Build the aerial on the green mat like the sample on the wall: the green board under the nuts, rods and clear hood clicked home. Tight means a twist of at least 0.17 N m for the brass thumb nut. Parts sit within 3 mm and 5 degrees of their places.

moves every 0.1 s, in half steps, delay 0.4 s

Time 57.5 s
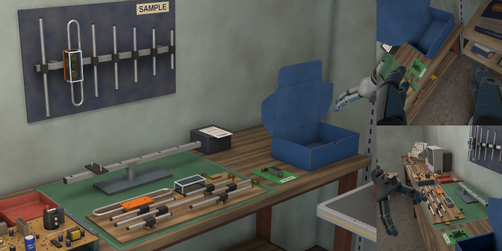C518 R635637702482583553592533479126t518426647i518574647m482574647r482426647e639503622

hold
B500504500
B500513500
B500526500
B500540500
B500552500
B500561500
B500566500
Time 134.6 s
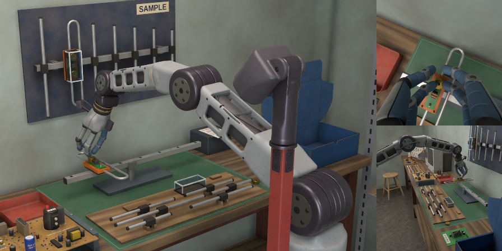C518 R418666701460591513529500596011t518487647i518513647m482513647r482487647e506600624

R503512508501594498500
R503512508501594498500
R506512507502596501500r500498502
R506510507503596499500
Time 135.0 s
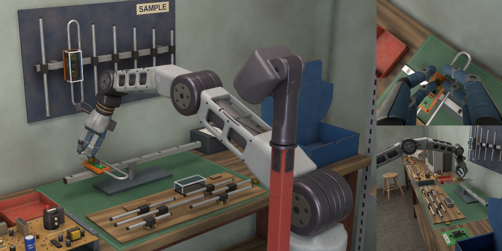C518 R418667701460591513531500595011t518487647i518513647m482513647r482488645e506598623

R509510505503594499500r500497503
R509508505503590499500
R509506505503578499500r500496503
R505506504503550497500
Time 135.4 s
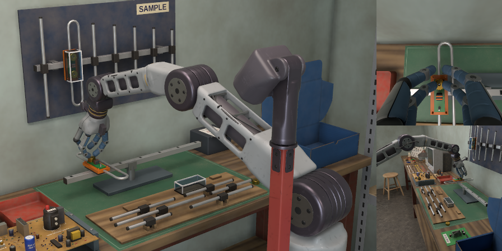C518 R419667702475591533582501558011t518487647i518513647m482513647r482488645e502594617

Rr500495503
hold
hold
Rr500495502
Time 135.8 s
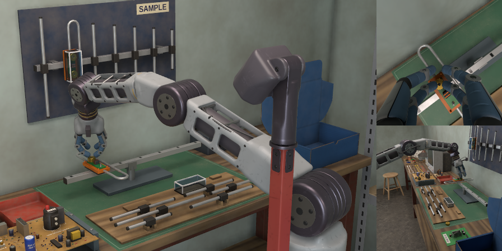C518 R422667703500591541600501497011t518487647i518513647m482513647r482489646e493609616

hold
R499502502503478499500r500494502
R496492500502444501500
R494488500502418501500
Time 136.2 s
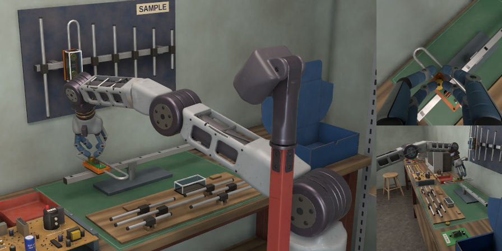C518 R422667703503591541600500493011t518487647i518513647m482513647r482488647e493610616

R492492499500408500500r500498501
R493498497500406500500r500502499
R493500495499406502500r500504498
R494500493499406502500
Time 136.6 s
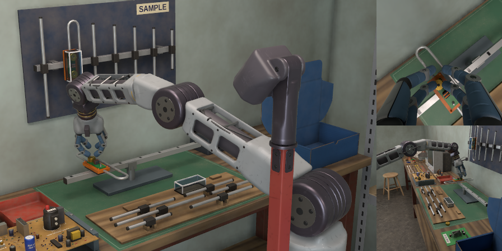C518 R421666703493591541598500517011t518487647i518513647m482513647r482484648e498599615

R496500494500406500500
R496504494500406500500
R496510494499406502500
R497516497499450502500
